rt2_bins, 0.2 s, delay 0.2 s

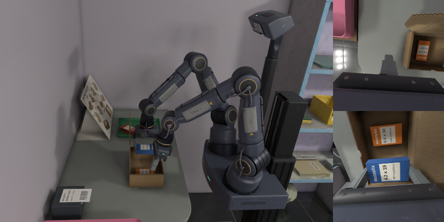R 473 -97 116, 0 0 -100, 100 -1 0, 94. L 454 148 182, 26 0 -97, 1 -100 0, 0. Base. Camera 552 1126 908, -12 -90 -43, -99 10 7

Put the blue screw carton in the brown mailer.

0 128 127 119 128 128 128 72 128 127 128 128 128 128 255 128 128 128
